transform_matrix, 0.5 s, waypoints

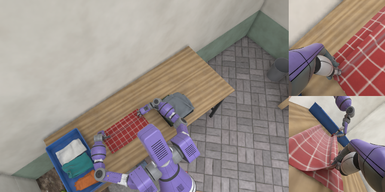R 574 -147 50, 25 39 -88, 4 91 41, 0, tips 13 58 117, 23 55 126, 5 60 128, -13 48 122. L 587 235 50, -26 -1 -97, -93 26 25, 0, tips 15 -48 124, 22 -54 127, 3 -46 125, -13 -47 122. Base. Camera -80 186 1983, 37 -22 -90, -60 -80 -5
right matrix: -0.966 0.037 0.254 0.574 0.138 0.910 0.392 -0.147 -0.217 0.413 -0.884 0.050; gripper: 0.000; thumb: 0.013 0.058 0.117; index: 0.023 0.055 0.126; middle: 0.005 0.060 0.128; ring: -0.013 0.048 0.122
left matrix: -0.251 -0.934 -0.256 0.587 -0.965 0.261 -0.007 0.235 0.074 0.245 -0.967 0.050; gripper: 0.000; thumb: 0.015 -0.048 0.124; index: 0.022 -0.054 0.127; middle: 0.003 -0.046 0.125; ring: -0.013 -0.047 0.122
base: 0.000 0.000 0.000

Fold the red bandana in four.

right matrix: -0.966 0.037 0.257 0.583 0.138 0.911 0.388 -0.148 -0.219 0.410 -0.885 0.042; thumb: 0.019 0.077 0.105; index: 0.020 0.032 0.114; middle: 0.005 0.043 0.119; ring: -0.013 0.049 0.122
left matrix: -0.250 -0.935 -0.252 0.597 -0.966 0.260 -0.005 0.235 0.070 0.242 -0.968 0.042; thumb: 0.021 -0.087 0.101; index: 0.018 -0.024 0.112; middle: 0.006 -0.035 0.119
